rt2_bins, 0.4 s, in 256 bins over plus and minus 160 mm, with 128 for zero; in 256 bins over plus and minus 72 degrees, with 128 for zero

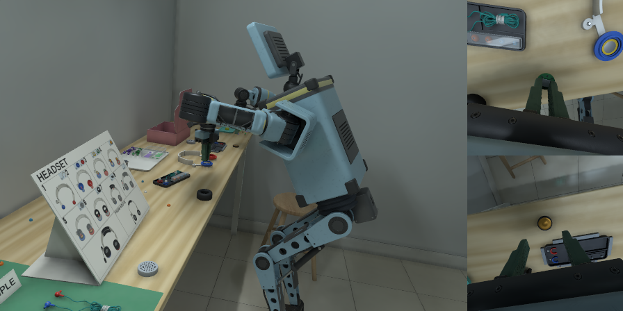R 512 -341 96, 1 1 -100, -32 95 0, 56. L 419 186 90, -1 1 -100, -17 -99 -1, 12. Base. Camera -296 1514 586, 38 -87 -30, -90 -43 10

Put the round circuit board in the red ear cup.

0 128 128 128 128 128 128 125 148 55 129 128 128 127 254 128 128 128
